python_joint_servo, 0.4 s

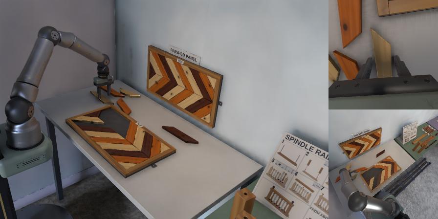R joints -38 44 -29 89 25 53 95, 585 185 34, 0 0 -100, -100 6 0, 52. Torso joints 452. Base. Camera -310 -1264 888, 61 62 -49, 74 -67 6
arm.servo_j([-0.664, 0.762, -0.501, 1.560, 0.428, 0.933, 1.652])
arm.gripper.move(0.052)
torso.move(0.452)
base.move(0.000, 0.000, 0.000)

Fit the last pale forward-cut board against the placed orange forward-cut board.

arm.servo_j([-0.653, 0.793, -0.484, 1.570, 0.444, 0.888, 1.638])
